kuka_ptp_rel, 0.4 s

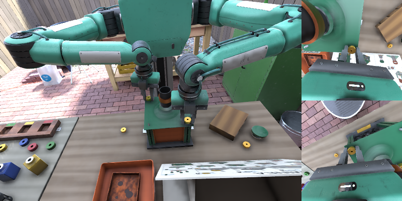R joints 95 30 -102 128 -92 80 112, 403 -68 966, 0 0 -100, 25 97 0, 25. L joints 90 29 -95 104 88 -85 -112, 549 78 967, 0 0 -100, 12 99 0, 25. Torso joints 655. Base. Camera 912 -6 1392, -75 -8 -65, 0 99 -12

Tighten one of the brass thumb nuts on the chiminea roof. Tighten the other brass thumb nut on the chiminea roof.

R: PTP_REL {A1 -0.48, A2 0.16, A3 0.56, A4 -0.18, A5 0.09, A6 0.38, A7 45.95}
R: GRIP(0.0)
L: PTP_REL {A1 0.09, A2 0.07, A3 -0.06, A4 0.16, A5 -0.12, A6 0.06, A7 -46.18}
L: GRIP(0.0)
